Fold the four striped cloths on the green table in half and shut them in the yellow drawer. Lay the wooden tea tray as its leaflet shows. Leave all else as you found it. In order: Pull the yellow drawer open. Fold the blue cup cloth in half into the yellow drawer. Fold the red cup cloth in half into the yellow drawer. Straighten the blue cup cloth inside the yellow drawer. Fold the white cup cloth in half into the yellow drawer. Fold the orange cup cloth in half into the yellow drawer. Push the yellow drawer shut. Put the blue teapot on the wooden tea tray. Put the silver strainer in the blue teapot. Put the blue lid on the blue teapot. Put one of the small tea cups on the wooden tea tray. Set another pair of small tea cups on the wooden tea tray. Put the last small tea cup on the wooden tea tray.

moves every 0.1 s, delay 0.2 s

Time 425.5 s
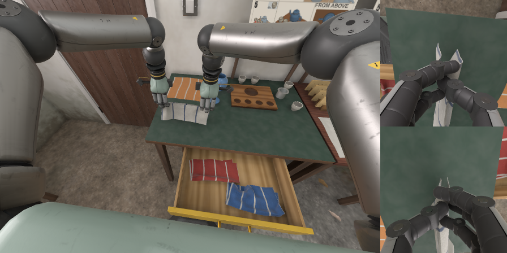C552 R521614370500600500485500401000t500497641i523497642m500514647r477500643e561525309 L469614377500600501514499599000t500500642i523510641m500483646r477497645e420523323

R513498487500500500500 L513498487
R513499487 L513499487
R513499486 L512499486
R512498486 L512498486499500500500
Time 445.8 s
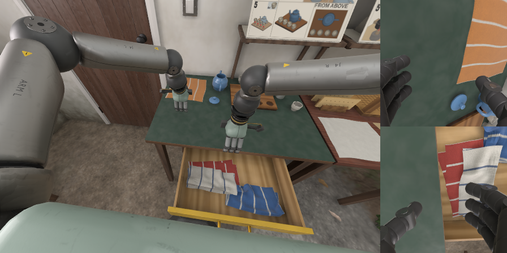C552 R543628332500600500486500401058t500462645i523537646m500537646r477537646e601529298 L491625397508587549513450586087t500553645i523448647m500449647r477448647e426530327

R496497512 L499501537506500499500
R496497512 L499501536506500499500
R496497512 L500502533506500499500
R497497511 L501503530506500499500
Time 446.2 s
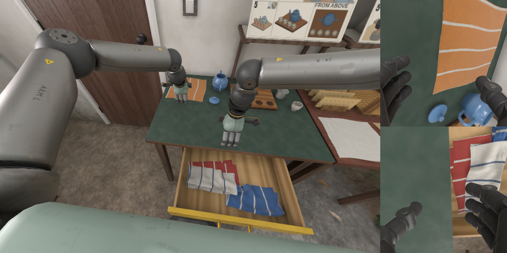C552 R541627337500600500486500401058t500462645i523537646m500537646r477537646e598529299 L491626414509582556512443581087t500553645i523448647m500449647r477448647e431535329

R497498511 L501502528506500499500
R497498511 L501502525505500500500
R497498510 L501503521505500500500
R497499509 L501504518504500499500
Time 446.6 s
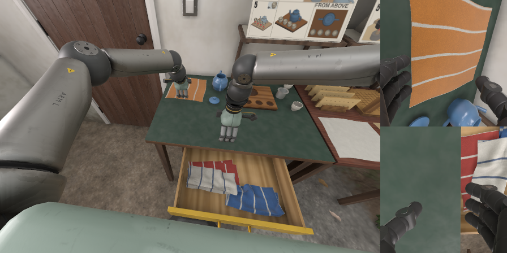C552 R540626343500600500486500401058t500462645i523537646m500537646r477537646e595528301 L492627428510578562511437577087t500553645i523448647m500449647r477448647e437542330

R496499509 L501504515504500499500
R496499509 L501506513
R497499508 L501512510502500500500
R498499507 L501516507
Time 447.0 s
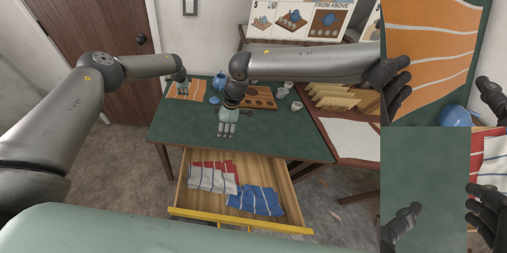C552 R538626348500600500486500401058t500462645i523537646m500537646r477537646e591529303 L493629436510574566511433573087t500553645i523448647m500449647r477448647e443547330

R499499504 L501511503
hold
hold
hold
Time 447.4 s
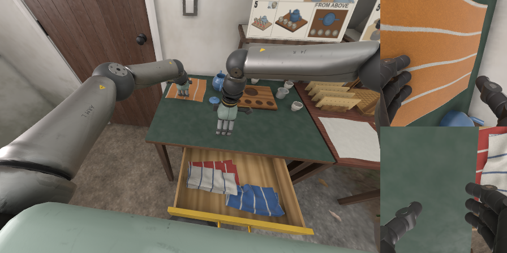C552 R538626350500600500486500401058t500462645i523537646m500537646r477537646e589529304 L493635439510573567511432573087t500553645i523448647m500449647r477448647e449554330

hold
hold
L499500498
R500499499 L499502498
L500503498
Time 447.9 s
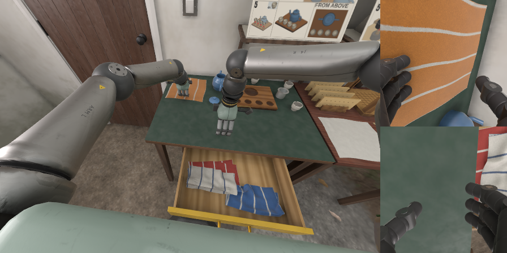C552 R538626350500600500486500401058t500462645i523537646m500537646r477537646e589529304 L493635439510573567511432573087t500553645i523448647m500449647r477448647e448554330

L500502498
L500501498
L499501498
L499501495
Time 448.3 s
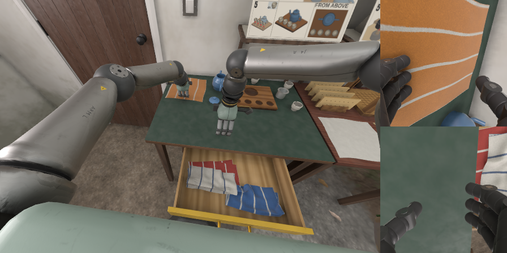C552 R538626350500600500486500401058t500462645i523537646m500537646r477537646e589529304 L493636439510573567511432573087t500553645i523448647m500449647r477448647e449555330

L498501488
L497501483500499500500
L497501480
L497502478
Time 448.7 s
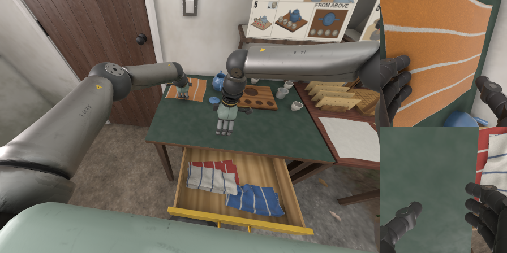C552 R538626350500600500486500401058t500462645i523537646m500537646r477537646e589529304 L493637436510573567511432573087t500553645i523448647m500449647r477448647e446554330

L497502476
L497502475
L497502474m500497500
L497501473r500497500
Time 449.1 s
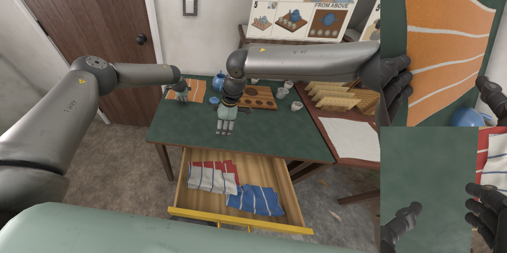C552 R538626350500600500486500401058t500462645i523537646m500537646r477537646e589529304 L491638427510573568510432572085t500553645i523449647m500451647r477450647e438550330

L496501471499500500500i500497500m500495499r500496500
L496502470499499500500i500497499m500494499r500495499
L496502469
L496502468i500496499m500493499r500494499
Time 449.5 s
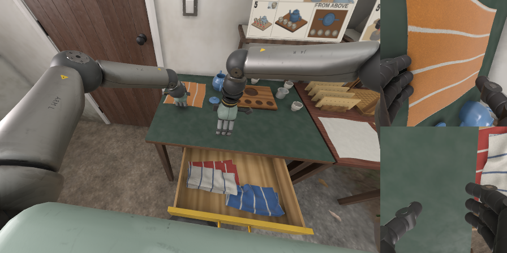C552 R538626350500600500486500401058t500462645i523537646m500537646r477537646e589529304 L490638416510573568510432572085t500553645i523450647m500451647r477450647e429547330

L496502469
L496502468m500493499r500494500
L496503467i500496500m500492499
L496503468499499500500r500494500
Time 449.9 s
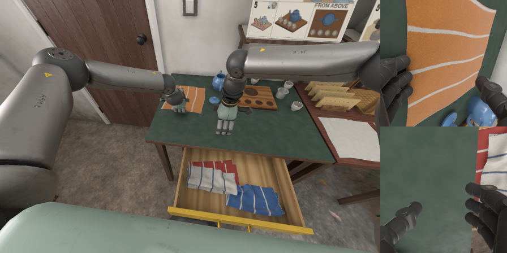C552 R538626350500600500486500401058t500462645i523537646m500537646r477537646e589529304 L488637404509573568509432572085t500553645i523449646m500450646r477450646e423544328

L496502468r500493500
L496502468m500492499
L496503469i500496500m500492499r500493499
L496503470r500493499
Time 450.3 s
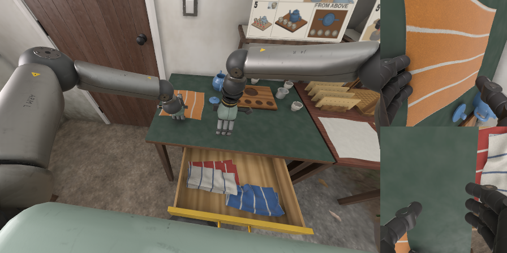C552 R538626350500600500486500401058t500462645i523537646m500537646r477537646e589529304 L486637391509573568508432573087t500553645i523448646m500449646r477449647e417544327

L497503471m500492500
L496503472499499501500r500493499
L496503473
L497503474r500493499
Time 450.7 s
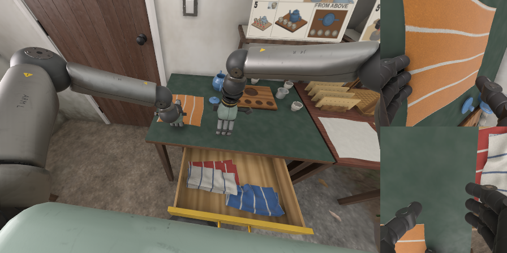C552 R538626351500600500486500401058t500462645i523537646m500537646r477537646e589529304 L485637379509573568508432572087t500553645i523448647m500448646r477448647e414543326

L497503476
L498503478
L498503480
L498503484m500491499
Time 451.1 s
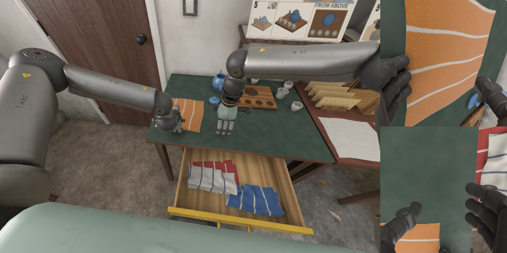C552 R538626351500600500486500401058t500462645i523537646m500537646r477537646e589529304 L483637370508573568508432573087t500553645i523448647m500449647r477448647e413544326

hold
hold
L500503497
Li500498500
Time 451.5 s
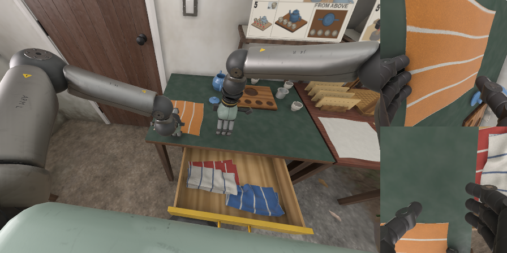C552 R538626351500600500486500401058t500462645i523537646m500537646r477537646e589529304 L483637366508573568508432573087t500553645i523447647m500449647r477448647e413544326

R499499502e495498501 L499498498t500497500i500503500m500500499r500502500
R496499506 L499490499t500493500i500507500m500506500r500507500
R493499509 L498486502499500501500t500490500i500511500m500511500r500511500
R493500511 L497488505496500501500t500490500i500512500m500513500r500512500
R493500512 L495491508494500501500i500510500m500511500r500510500
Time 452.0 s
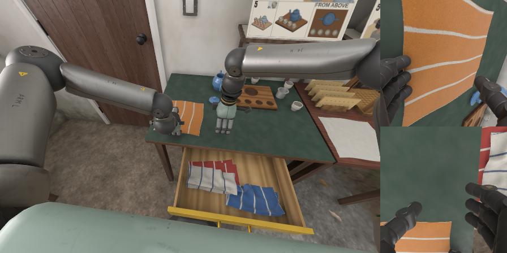C552 R536626353500600500486500401058t500462645i523537646m500537646r477537646e587528305 L482634366508574567508432573082t500550645i523451647m500450646r477451646e413542326

R491500513 L493493510492500501500t500495500i500505500m500505500r500505500
R490500514 L491494512490501501500t500496500i500504500m500503500r500504500
R490500515 L489494514489501501500t500501500i500503500m500503500r500504500
R489501516 L488495515489501501500t500494499i500507499m500507499r500507499
